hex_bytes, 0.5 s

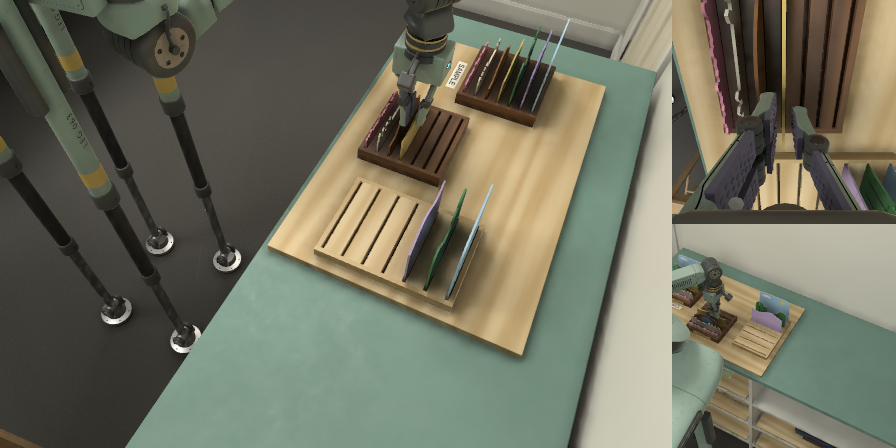R 138 677 705, 1 100 0, 90 0 -44, 13. Base. Camera 794, 0 82 57, 100 0 0

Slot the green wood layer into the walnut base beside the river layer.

468A31589800800800E43800800800
